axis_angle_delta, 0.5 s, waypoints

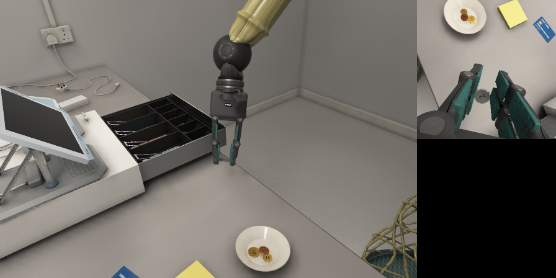R 699 129 133, 5 45 -89, 99 12 11, 24. Camera 598 673 527, 21 -82 -53, -98 -19 -8

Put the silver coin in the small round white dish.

position: -8.0 13.2 -4.5; rotation: 0.55 0.10 -0.83 29.2; gripper: 1.6
